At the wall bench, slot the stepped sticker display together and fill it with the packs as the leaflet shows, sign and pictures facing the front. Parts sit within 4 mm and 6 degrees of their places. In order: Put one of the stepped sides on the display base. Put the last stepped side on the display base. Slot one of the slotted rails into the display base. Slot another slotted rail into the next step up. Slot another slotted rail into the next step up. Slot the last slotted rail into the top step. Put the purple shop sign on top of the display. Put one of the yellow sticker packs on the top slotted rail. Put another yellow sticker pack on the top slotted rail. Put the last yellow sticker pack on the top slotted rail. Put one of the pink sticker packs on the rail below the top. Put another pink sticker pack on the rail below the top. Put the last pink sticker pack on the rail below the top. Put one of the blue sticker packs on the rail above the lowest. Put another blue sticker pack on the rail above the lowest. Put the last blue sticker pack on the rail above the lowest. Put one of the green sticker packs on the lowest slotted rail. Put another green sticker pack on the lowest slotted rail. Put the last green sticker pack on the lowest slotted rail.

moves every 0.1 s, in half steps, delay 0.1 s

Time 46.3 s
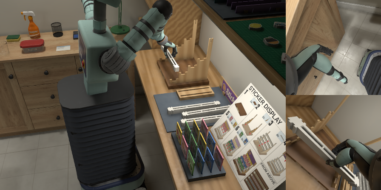C538 R539719613499600500598501520018t513524605i517555606m503555606e522624556 L421776676493582443490443419081t513510603i518411604m503410605e412656700

R497538497
R499516496
hold
hold
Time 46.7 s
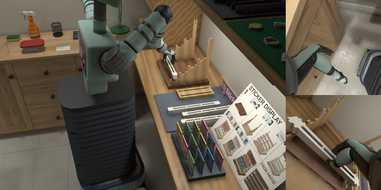C538 R539727614499600500598501519018t513524605i517555606m503555606e523628559 L421775676493582443490443419081t513510603i518411604m503410605e412656700

hold
hold
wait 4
R497498497e522520488
Re545542472
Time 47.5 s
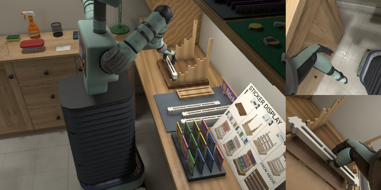C538 R539727614499600500598501519018t513524605i517555606m503555606e525629557 L421776676493582443490443419081t513510603i518411604m503410605e412656700

Re555558463
Re551564464
Re544566468 Le500502500
Re526546481
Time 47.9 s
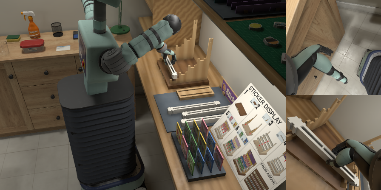C538 R539727613499600500598501518018t513524605i517555606m503555606e533639551 L421776675493582443490443419081t513510603i518411604m503410605e412656700

R499496499
hold
hold
hold
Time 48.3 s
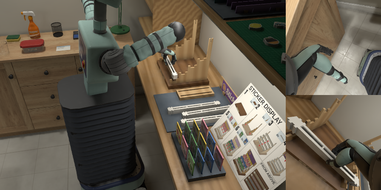C538 R539727614499600500598501519018t513524605i517555606m503555606e537644548 L421776676493582443490443419081t513510603i518411604m503410605e412656700

R499504496497502500500
R499512496
R499516499
R499518499
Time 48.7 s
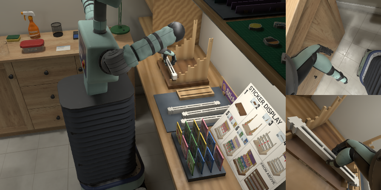C538 R539729613499600499598501518018t513524605i517555606m503555606e537646549 L421776676493582443490443419081t513510603i518411604m503410605e412656700

R497516497500500500500
R497512497
R500506497
hold
